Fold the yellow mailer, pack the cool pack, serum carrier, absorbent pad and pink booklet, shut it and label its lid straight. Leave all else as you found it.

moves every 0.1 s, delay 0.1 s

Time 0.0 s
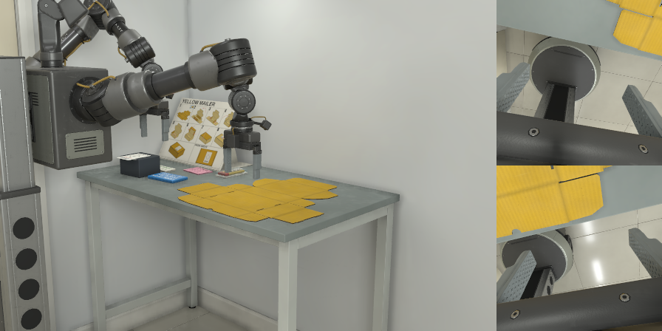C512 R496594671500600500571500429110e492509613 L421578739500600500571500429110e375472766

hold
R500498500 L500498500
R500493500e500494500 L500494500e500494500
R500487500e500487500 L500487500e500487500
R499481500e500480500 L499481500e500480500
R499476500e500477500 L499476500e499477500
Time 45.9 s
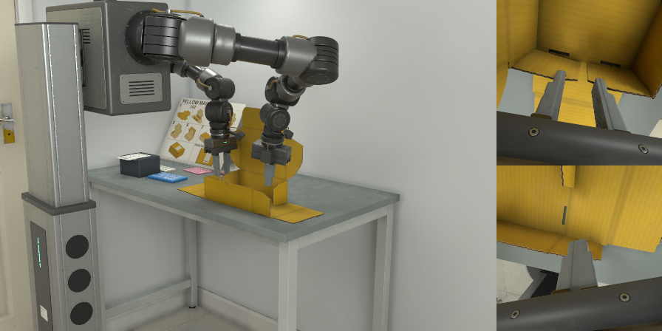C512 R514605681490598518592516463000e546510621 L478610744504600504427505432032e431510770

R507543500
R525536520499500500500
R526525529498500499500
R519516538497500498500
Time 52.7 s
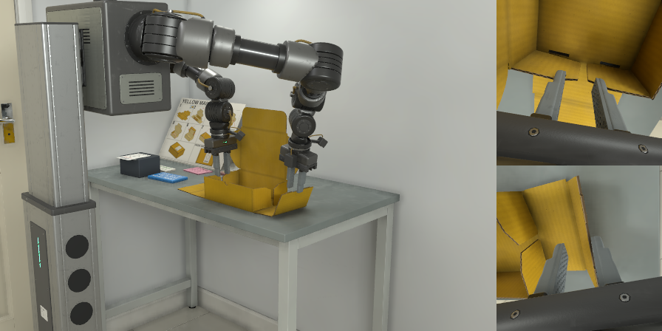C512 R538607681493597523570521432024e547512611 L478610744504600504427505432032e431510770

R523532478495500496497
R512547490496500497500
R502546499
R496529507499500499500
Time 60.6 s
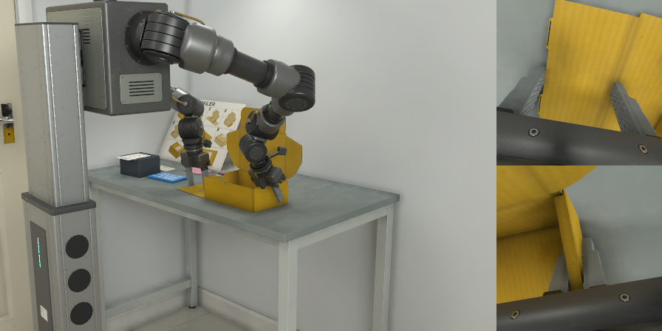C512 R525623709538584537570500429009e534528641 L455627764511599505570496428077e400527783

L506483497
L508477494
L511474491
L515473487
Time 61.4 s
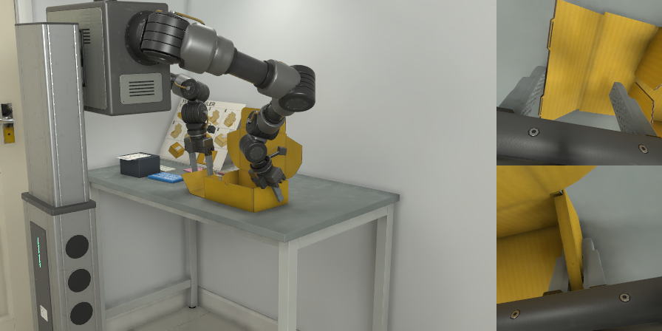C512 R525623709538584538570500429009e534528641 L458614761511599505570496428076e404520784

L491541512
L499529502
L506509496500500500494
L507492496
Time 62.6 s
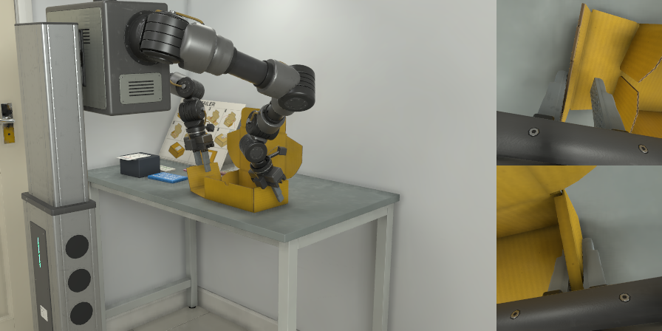C512 R525623709538584537570500429009e534528641 L463611757519598496568484428029e398519786

L524506476
L517506484500500500500
L506502496
L485494519498500499500
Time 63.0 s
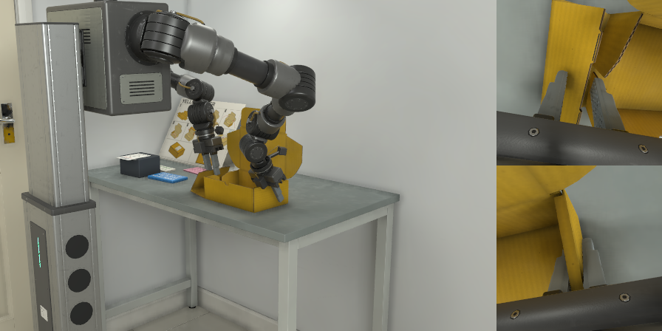C512 R525623709538584538570500429009e534528641 L470612749519598495568483428029e408522782

L466487539497500497495e447485525
L458487548e439483525
L460494545499500499480e448487517
L467509537501500502500e466497508
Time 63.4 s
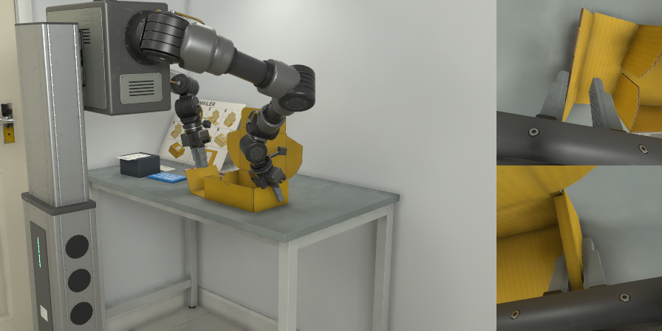C512 R525623709538584537570500429009e534528641 L457607763522597493567480429019e392517789

L474524530504500504495
L484541518504500504500
L494549508503499503500
L503538498
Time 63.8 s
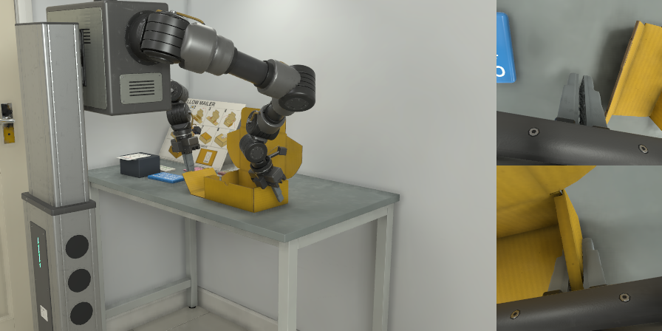C512 R525623709538584538570500429009e534528641 L447618773518598497568485428004e383519790

L509519492500500500500
L517506484497501498500
L523502478495501495500e511505496
L527501474493501494500
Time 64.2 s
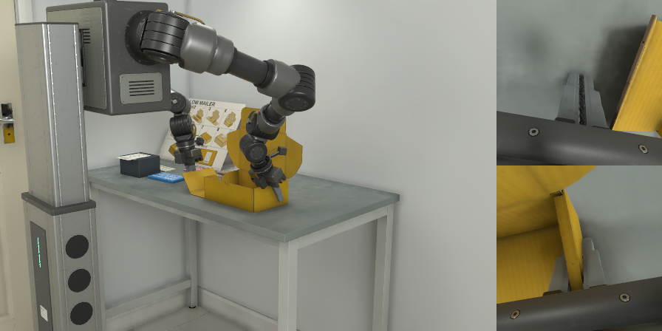C512 R525623709538584538570500429009e534528641 L452626768519598495567483428004e387526787

L526497475493501494510
L518490483
L508482493499500498530
L503476499501500501500
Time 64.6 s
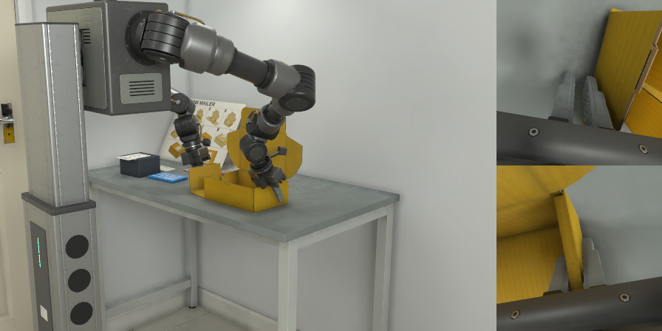C512 R525623709538584538570500429009e534528641 L460623760526596488565474429019e390528786

L503473499503500503530
L506472497504499505500
L508471495505499505531e521479500
L511474492e522479499
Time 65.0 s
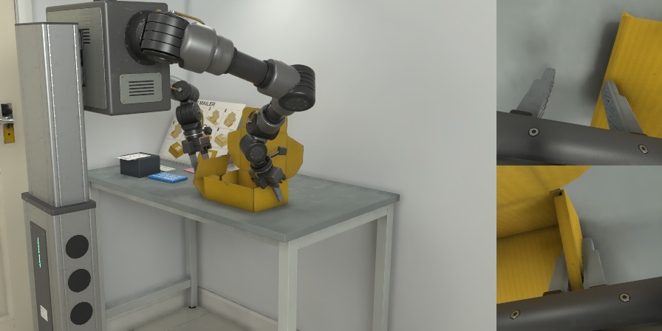C512 R525623709538584538570500429009e534528641 L460612760522597492567480429063e393522787

L514478488502500502520e521485497
L519487482e526494492
L524494477
L527503476501500500500
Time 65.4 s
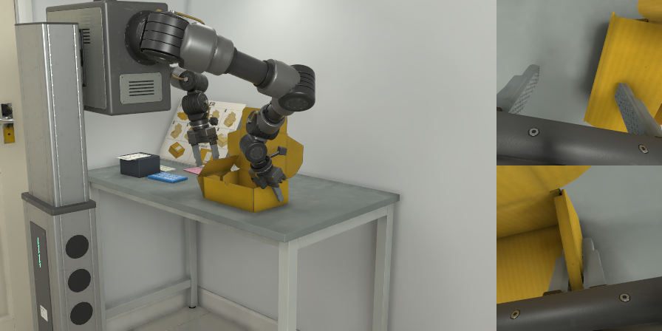C512 R525623709538584538570500429009e534528641 L466604754520598495567483428090e402516786

L527508479502500500500
L524513486505499499500
L522516493508499498491
L520520498512499495500
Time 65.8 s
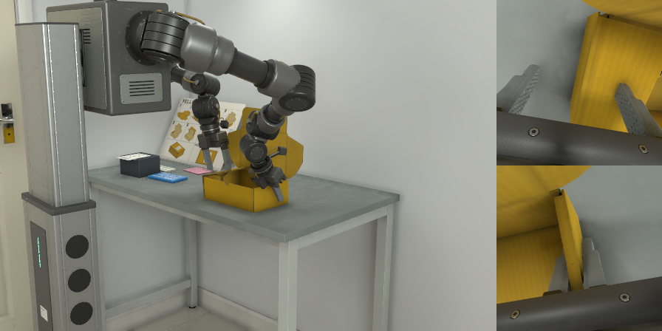C512 R525623709538584538570500429009e534528641 L476607746520598500568486428090e414519780

L518522502516498492468
L514522505517498490500
L511520508517498490467
L508518510516497491500e502525487
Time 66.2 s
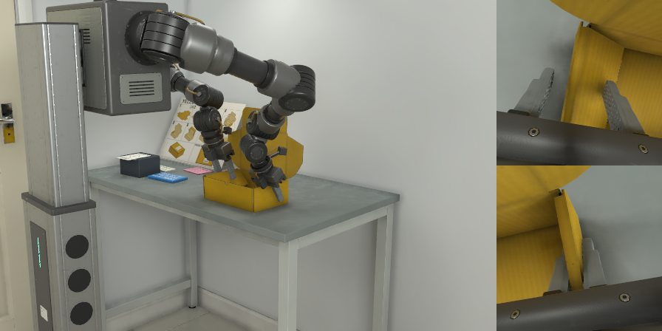C512 R525623709538585538570500429009e534528641 L483615746531593520568493427051e421525774

L506514510515497493469e499527488
L504513507510498495500e495524492
L502513507507499496486e493517496
L501514508e493512498
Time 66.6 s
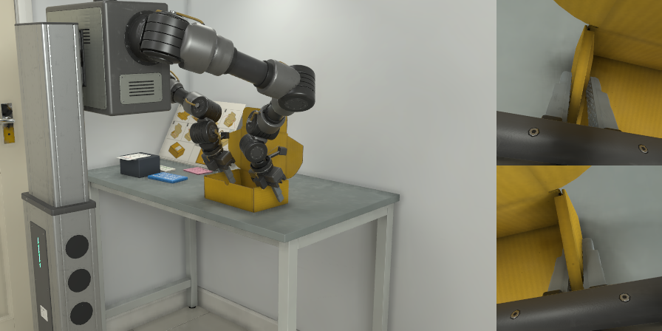C512 R525623709538585538570500428009e533528641 L485618748538585536570499428018e421534769

L501515506
L503516504
L502513503e496508498
L501513502500500500497e493511498
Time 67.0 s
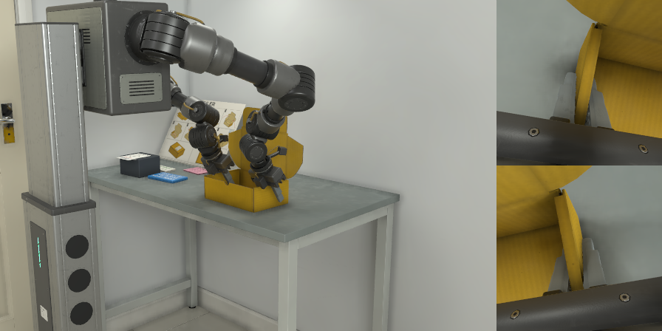C512 R525623709538585537570500428009e533528641 L484621750539584538570500428010e419537769

L501514502e492512498
L501516501e494512497
L501519501e494512496
L501520501499499501500e494512496
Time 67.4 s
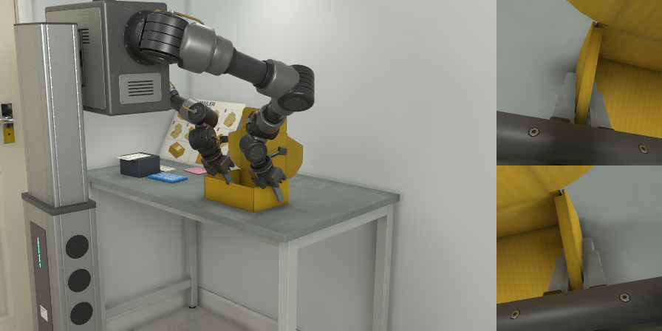C512 R525623709538585537570500428009e533528641 L484622750540583539570500428010e417540768

L501520501e494511497
Le496509497
L501519502
hold
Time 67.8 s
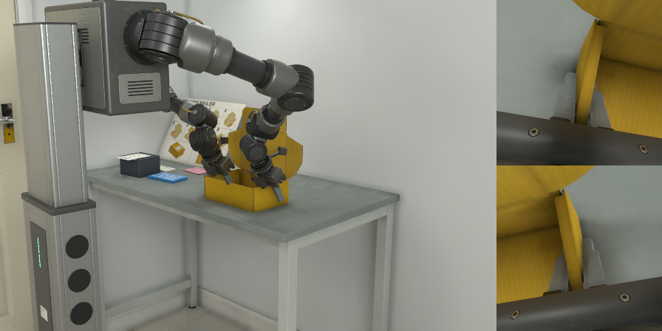C512 R525623709538585537570500428009e533528641 L484623750539584539570500428010e415542768

hold
hold
hold
hold
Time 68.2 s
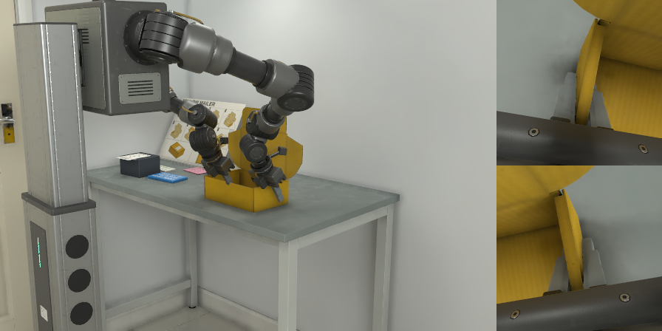C512 R525623709538585537570500428009e533528641 L484623750539584539570500429009e415543768

hold
R502504501 L501510501
R502502501 L501503501
R502501501 L501501501
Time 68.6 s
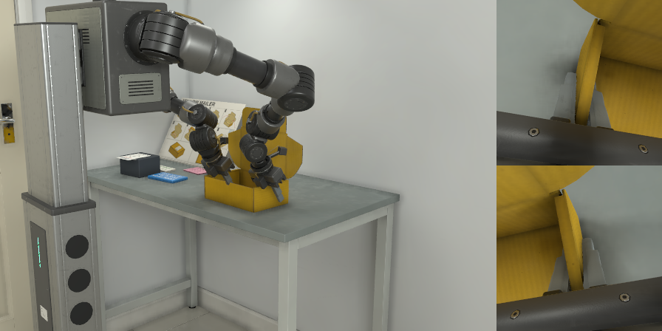C512 R525623709538585538570500428009e533528641 L484623750539584539570500429009e415543768

R502500501501499499517 L501500501500500500517
hold
hold
R500501500500500499500
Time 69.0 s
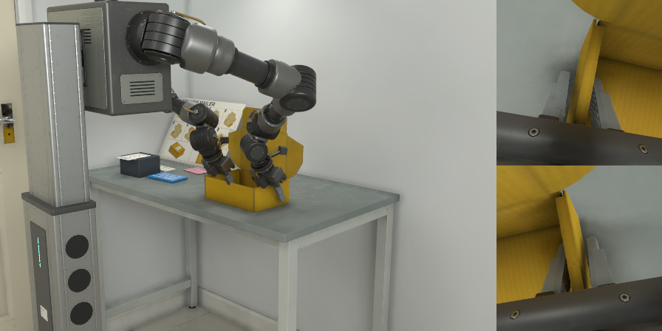C512 R526622709538584538570500429026e534528640 L485622750539584538570500428026e415543768

R500498500 L500498501
R500482500 L500480501e496503501
R500463501 L500459501500500500503
R499448499500496500500e512467497 L495445502499502500500e507480508
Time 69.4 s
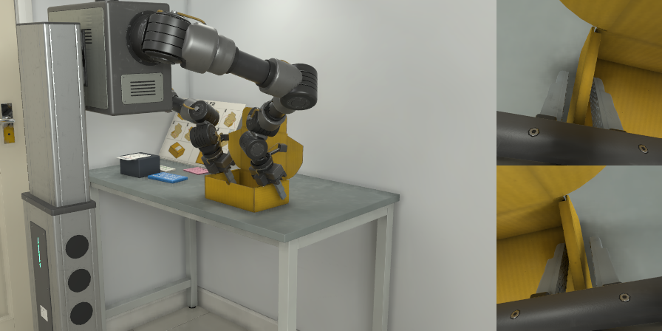C512 R526618709539584538570500429026e534527640 L485618750539584538570500429029e414543768

R499447496497491501508e514460494 L486445506500506502511e511452522
R499460490493482503500e516463484 L464464518500513507500e489440537
R499476485490473504514e516470474 L443486527500520511512e457448546
R498489482488468505500e515477471 L430501533498524514500e428467545
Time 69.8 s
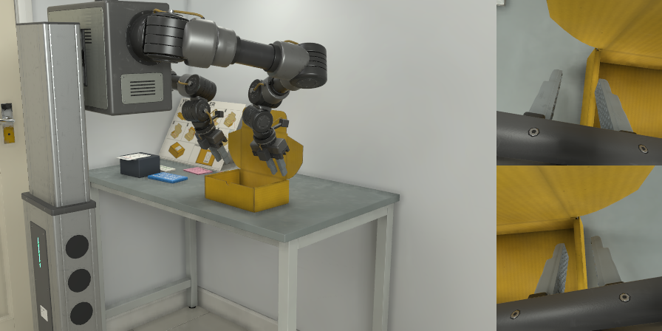C512 R526600706530587539581498442036e540513637 L476600754539586533561504421047e415529776

R497493482488467505507e511480475 L428503533498525514512e417481536
R497495481488467505500e508483481 L429503532498525513500e414485526
R498495480489467505506e505483486 L430503531498525512512e417484516
R499496478488467506500e504483491 L430502532498525513500
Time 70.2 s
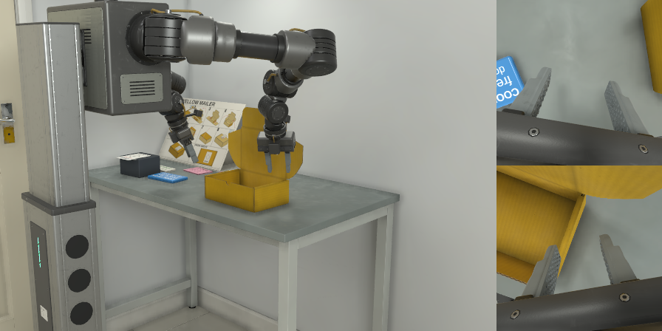C512 R525597699508594533599497485053e545505628 L447601767531593519529510405071e384519790

R499496478488467506507e501484499 L431502532498525513511
R500495479488467505500e499484506 L430502533498525513500
R500495481489469504500e498485510 L430502533498525513512
R500496487493479503500e498490508 L429502533498526513500
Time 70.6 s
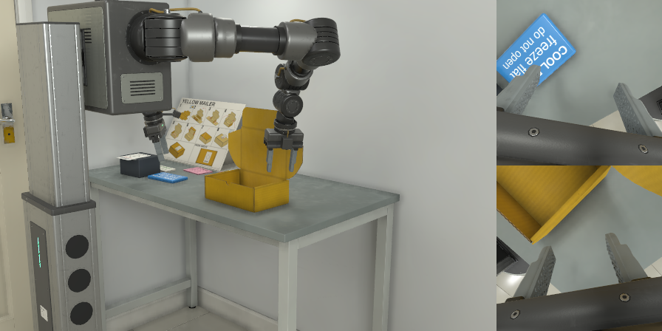C512 R525595690489598516595505530060e546498626 L419602779519598507493509401095e355511791

L430502533499525512510
L435500532499524511500
L444503525499520510500
L466501516499513507500
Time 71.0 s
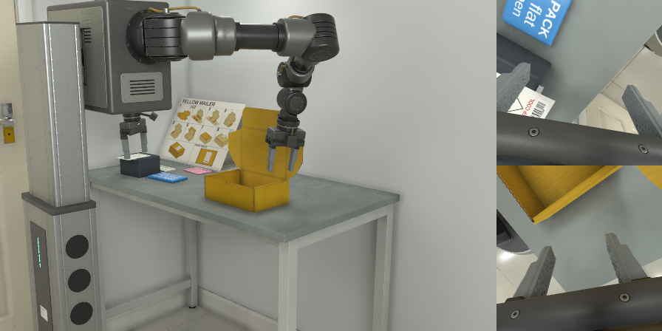C512 R525594688486598510591509541060e545495628 L392602791505600501460502408110e336505787

hold
L499500501
hold
hold
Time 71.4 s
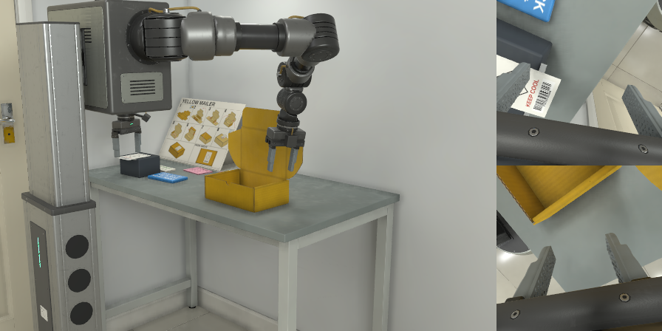C512 R525594688486598510591509541060e545495628 L386602794500600500453500412110e333504786

hold
R499500500
R498500499 L499499500
L499499499
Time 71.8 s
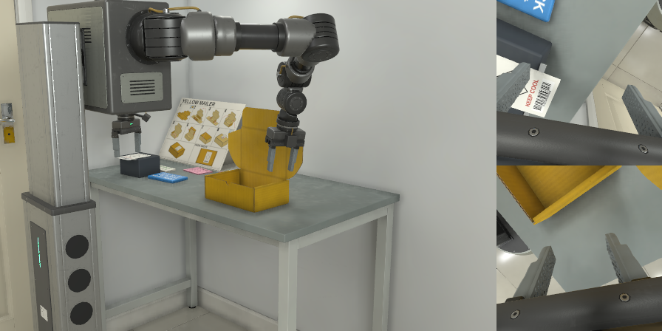C512 R525594688486598510591509541060e545495628 L386602794500600500453500412110e333504786

hold
hold
hold
hold
B503500491
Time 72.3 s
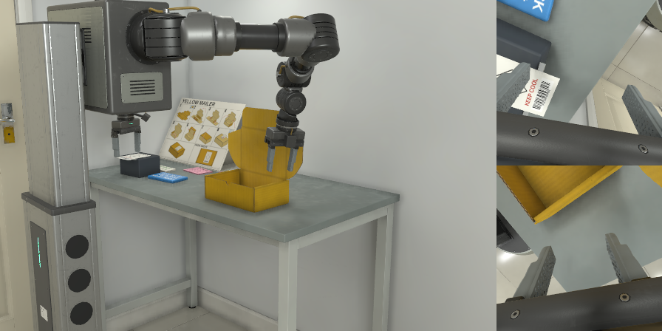C512 R524594688486598510591509541060e545495628 L385602794500600500453500412110e333504786

B510500475
R501500499 L502500500 B517499456
L505500500 B521499447
B521499449
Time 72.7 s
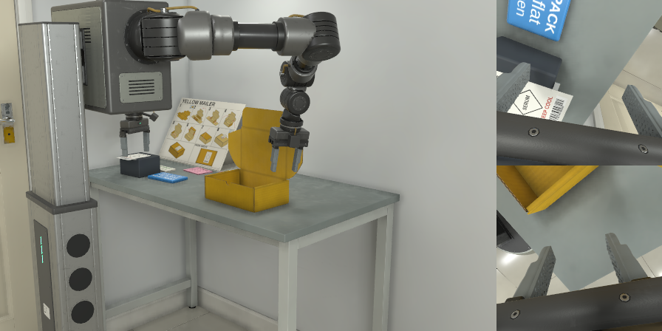C512 R529593682487599511593508535060e547495621 L397602797501600500447500415110e345504792

B516499462
B508500480
hold
R495497501 L494500500
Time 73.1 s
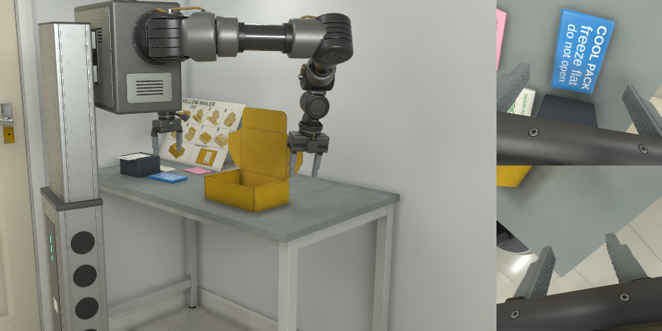C512 R541595670487598513597509524060e549495608 L423602800500600500438500422110e369504801

L497500501
hold
hold
hold
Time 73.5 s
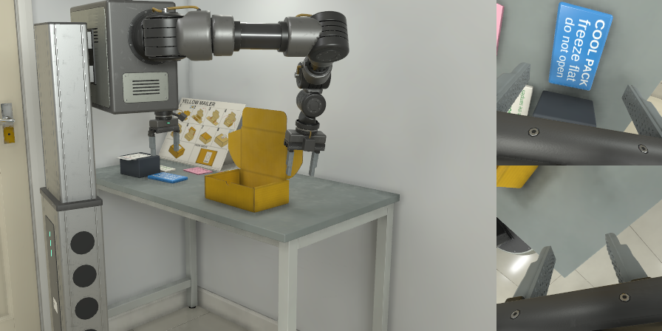C512 R539594671488598513597508525060e549495609 L420602800500600500438500421110e367504801

hold
hold
hold
hold
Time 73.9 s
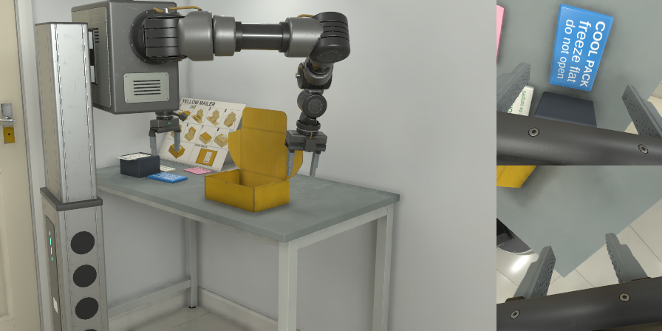C512 R539594671488598513597509525060e549495608 L421602800500600500438500421110e367504801

L501516500
L500532500
L499543501
L500544501500499500500
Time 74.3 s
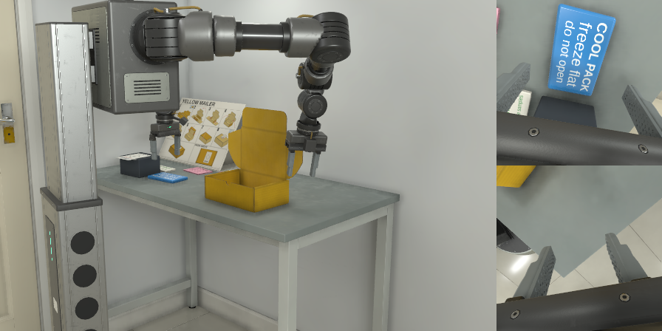C512 R539594671488598513597509525060e549495608 L421608800500600500438500421110e369506801

L500539501
L500531500501500500492
L500520500501500500500
L500512500
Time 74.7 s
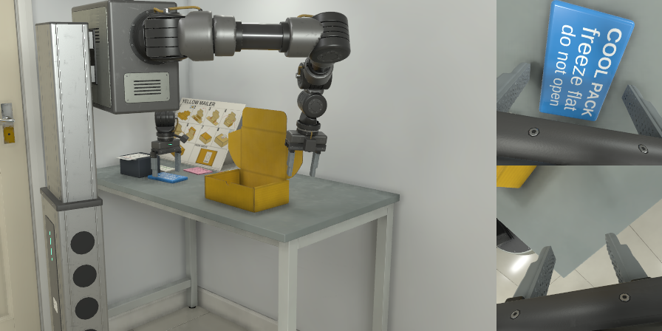C512 R539594671488598513597509525060e549495608 L421624800500600500439500421110e375514801

hold
L500501500
hold
L500500499500500500478
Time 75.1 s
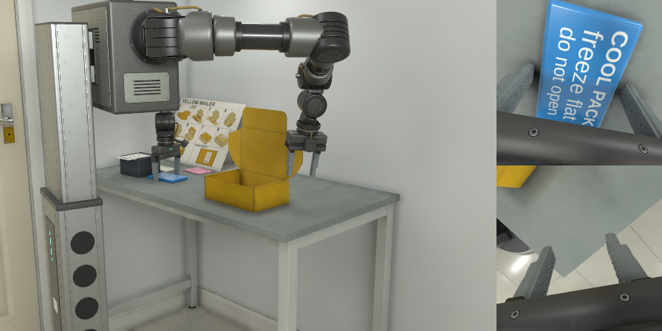C512 R539594671488598513597509525060e549495608 L421627800500600500439500421102e376516801

hold
hold
hold
hold
L500500500500500500493
L500500500500500500504
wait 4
L501481499
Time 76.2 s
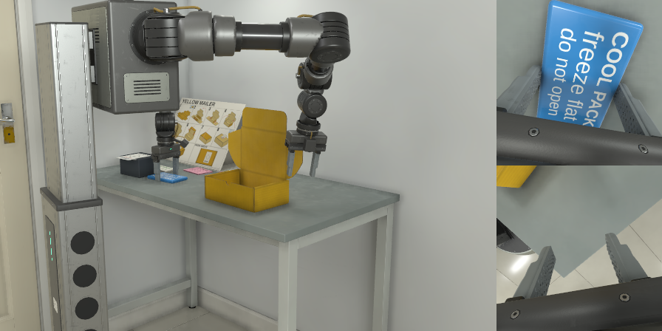C512 R539594671488598513597509525060e549495608 L421627800500600500439500421085e376516800

L505464495
L519460480500501500500e505483504
L533468463500502500500
L545476453500503500500
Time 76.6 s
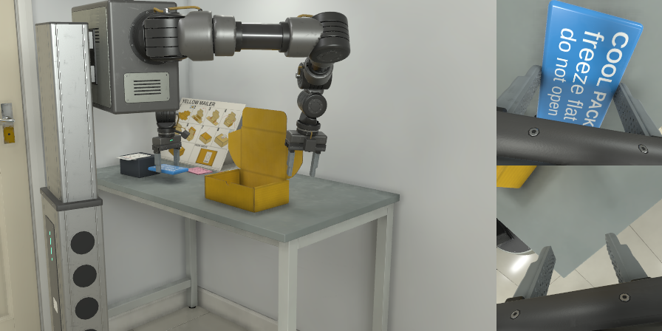C512 R539594671488598513597509525060e549495609 L424617797500600500439500421085e375511801

L548480450
L548483450499503500500
L548482449499503500500e564501494
L548483449500503500500e572492490
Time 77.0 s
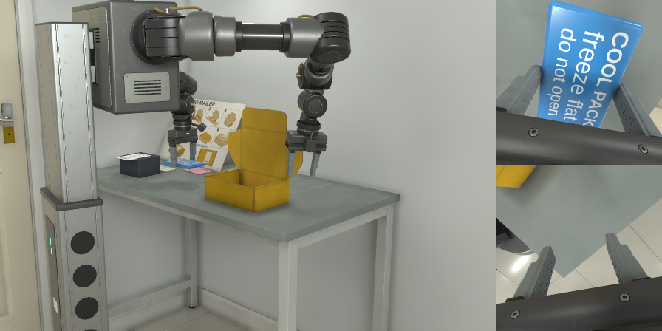C512 R539594671488598513597509525060e549495608 L442608779500600500436500423085e393513802

L547484449500502500500e576484484
L548487448500503500500e575485478
L548490448e573486471
L548495448500503500500e569491465
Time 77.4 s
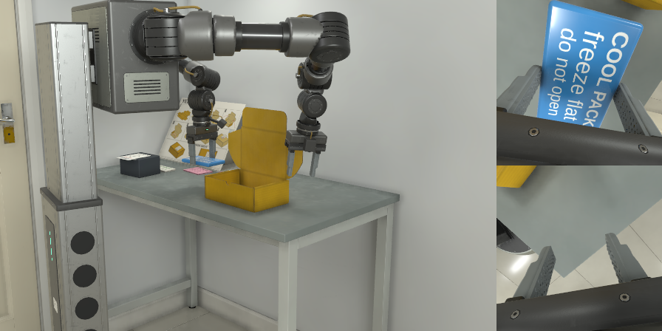C512 R539594671488598513597509525060e549495608 L462602758500600500433500426085e423508797

L548497448500503500500e564495460
L548499448499503500500e557503456
L548500449e551504454
L544509453500502500500
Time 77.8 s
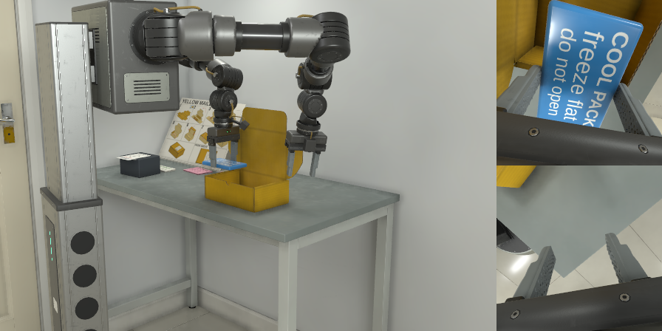C512 R539594671488598513597509525060e549495608 L482601738500600500430500428085e449506781

L537520459500502499500
L523537474500502499500
L509549490
L501549500
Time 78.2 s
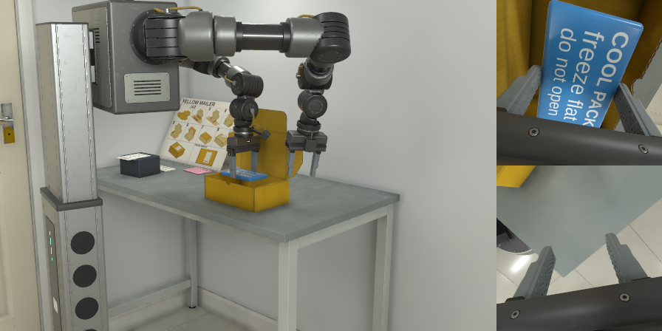C512 R539594671488598513597509525060e549495608 L497608722499600500428500430085e464513765

L499539503
L499526502
L499514501
L499505500
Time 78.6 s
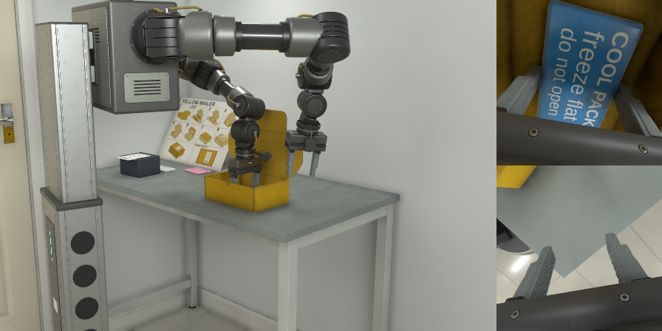C512 R539594671488598513597509525060e549495608 L498625722500600500428500430085e463524761

L499501500500500500511
hold
hold
hold
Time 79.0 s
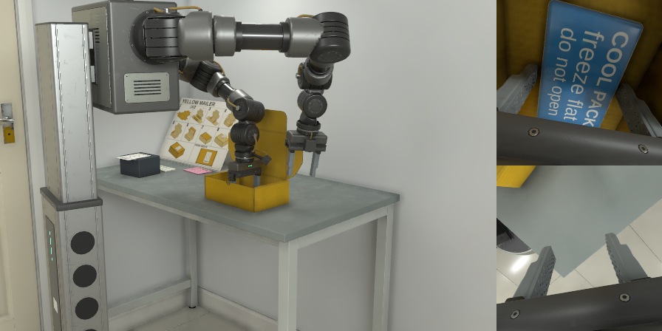C512 R539594671488598513597509525060e549495608 L497626722500600500428500430096e463525760

L500500500
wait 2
L500479500
L500457500
L500441502500499500500
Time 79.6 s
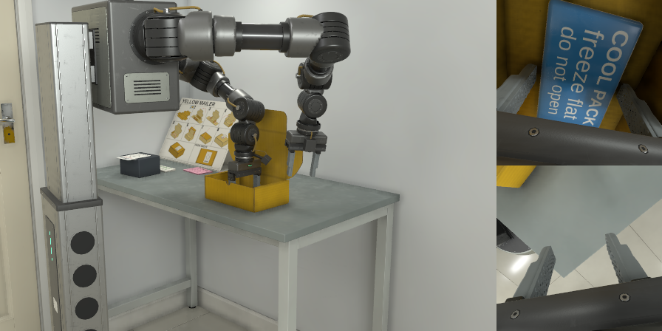C512 R539594671488598513597509525060e549495608 L497624722500600500428500430096e463524761

L494440505500497500497e501452516
L478452521500489500500e487457529
L460468538500480501500e470468542
L449481549500474501500e457476549
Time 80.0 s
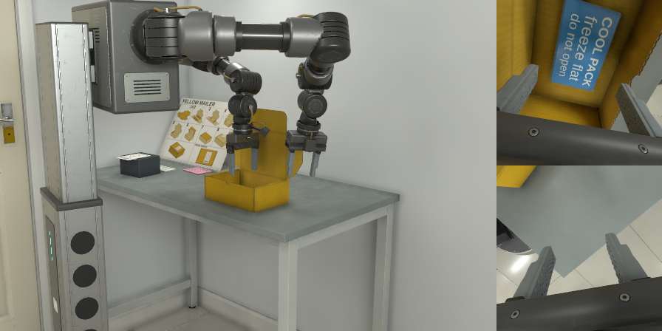C512 R539594671488598513596509525060e549495608 L495602725501600500433501426093e462507769

L446485553500472500497e450478548
L447488555500471500500e441486547
L453491557499470501500e435492543
L469499562499469501500e439497534
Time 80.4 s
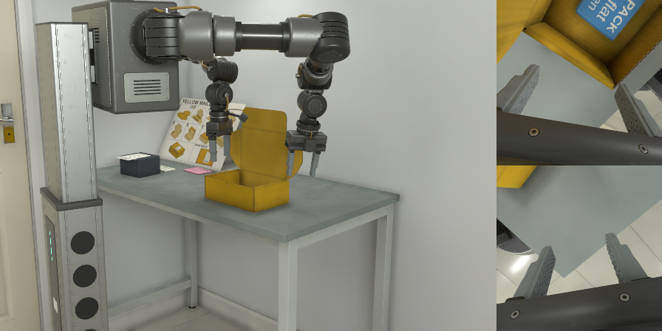C512 R539594671488598513596509525060e549495608 L474595745501600500464501407090e441499788

L488507568500468501496e450499524
L506515571500469501500
L519519569500471500500
L525522567501472500500
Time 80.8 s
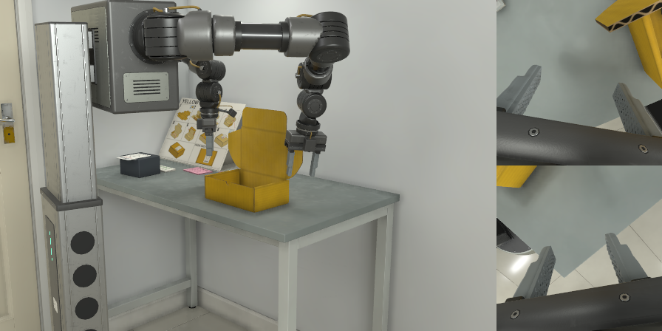C512 R539594671488598513597509525060e549495608 L466597771500600499507499400086e421499798

L526522567501472500496
L526522566501472500500
L526522566501473499500
L523519557501477500500e533518480
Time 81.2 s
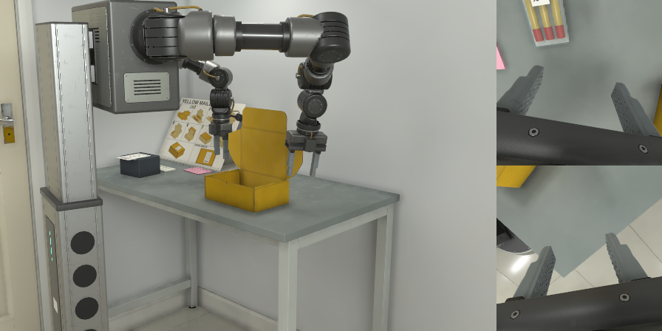C512 R539594671488598513597509525060e549495608 L475606798499600499545500411082e423505797

L520517547501480500500e539517476
L516511534501485500500
L509505517
L504501504
